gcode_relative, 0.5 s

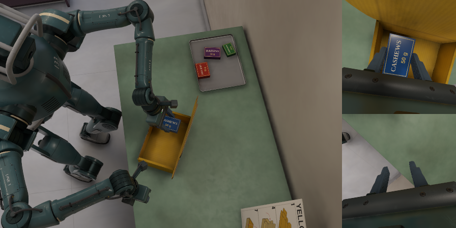R 526 -259 965, 17 0 -99, 99 1 17, 45. L 531 52 913, 43 0 -90, 1 -100 0, 54. Base. Camera 710 -394 2215, -13 35 -93, 95 31 -2

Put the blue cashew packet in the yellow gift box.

T2 G91 G1 X2.5 Y0.9 Z-35.4 A0.0 B-0.2 C-0.2 S49.2
